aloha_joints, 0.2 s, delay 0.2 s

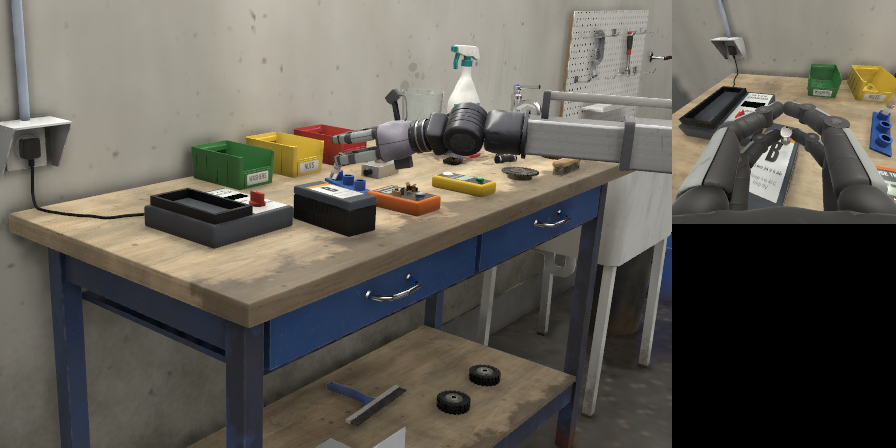R joints 67 123 136 -33 -18 124, 386 -914 144, 21 -94 -26, -98 -22 0, 0, tips 18 -7 146, 18 6 146, -18 15 147, -18 -11 147. Torso joints 776. Camera 1576 50 453, -74 -61 -29, -64 77 3
[1.178, 0.123, 0.136, -0.568, -0.308, 2.165, 0.00, 0.018, -0.007, 0.146, 0.018, 0.006, 0.146, -0.018, 0.015, 0.147, -0.018, -0.011, 0.147, 0.776]

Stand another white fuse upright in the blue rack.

[1.288, 0.136, 0.149, -0.390, -0.284, 1.979, 0.00, 0.018, -0.005, 0.145, 0.018, 0.003, 0.145, -0.018, 0.008, 0.145, -0.018, -0.004, 0.145, 0.778]
